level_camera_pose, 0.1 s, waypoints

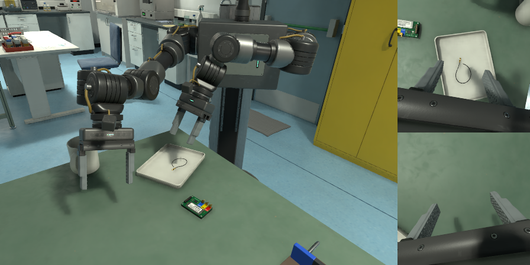R -196 389 480, 2 90 -44, -83 -23 -51, 91. L -38 386 699, -39 85 -36, -68 0 73, 70. Camera 496, 2 47 88, 100 -3 0
R451597370502590456417477449091 L491596425461585464432500573070

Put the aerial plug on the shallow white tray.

done
